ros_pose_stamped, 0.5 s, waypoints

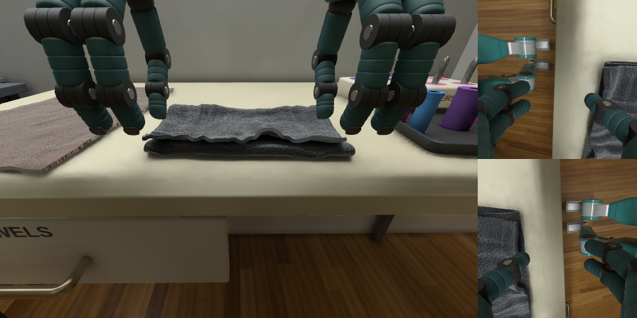R 365 -93 878, -21 0 -98, -98 -1 21, 60, tips 0 -39 146, 12 38 147, -12 38 147. L 360 84 880, -21 -1 -98, 98 -1 -21, 59, tips 0 39 145, 12 -38 146, -12 -38 147. Base. Head 0 30. Camera 185 -1 928, 87 0 -50, 0 -100 0
right_pose: {position: {x: 0.3650, y: -0.0932, z: 0.8779}, orientation: {x: 0.706, y: -0.701, z: -0.073, w: 0.074}}
right_gripper: {position: 0.0597}
right_thumb: {thumb_x: 0.0000, thumb_y: -0.0393, thumb_z: 0.1456}
right_index: {index_x: 0.0115, index_y: 0.0376, index_z: 0.1470}
right_middle: {middle_x: -0.0115, middle_y: 0.0375, middle_z: 0.1466}
left_pose: {position: {x: 0.3598, y: 0.0838, z: 0.8798}, orientation: {x: -0.705, y: -0.701, z: 0.077, w: 0.073}}
left_gripper: {position: 0.0593}
left_thumb: {thumb_x: 0.0000, thumb_y: 0.0388, thumb_z: 0.1454}
left_index: {index_x: 0.0115, index_y: -0.0375, index_z: 0.1465}
left_middle: {middle_x: -0.0115, middle_y: -0.0376, middle_z: 0.1466}
base: {forward: 0.0000, left: 0.0000, turn_left: 0.000}
head: {pan: 0.000, tilt: 0.522}

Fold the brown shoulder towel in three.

right_pose: {position: {x: 0.3652, y: -0.0925, z: 0.8777}, orientation: {x: 0.705, y: -0.701, z: -0.073, w: 0.081}}
right_gripper: {position: 0.0596}
right_thumb: {thumb_x: 0.0000, thumb_y: -0.0388, thumb_z: 0.1456}
right_index: {index_x: 0.0115, index_y: 0.0379, index_z: 0.1470}
right_middle: {middle_x: -0.0115, middle_y: 0.0379, middle_z: 0.1467}
left_pose: {position: {x: 0.3598, y: 0.0845, z: 0.8794}, orientation: {x: -0.705, y: -0.701, z: 0.077, w: 0.072}}
left_gripper: {position: 0.0597}
left_thumb: {thumb_x: 0.0000, thumb_y: 0.0395, thumb_z: 0.1455}
left_index: {index_x: 0.0115, index_y: -0.0379, index_z: 0.1465}
left_middle: {middle_x: -0.0115, middle_y: -0.0380, middle_z: 0.1467}
base: {forward: 0.0000, left: 0.0439, turn_left: 0.000}
head: {pan: 0.002, tilt: 0.521}
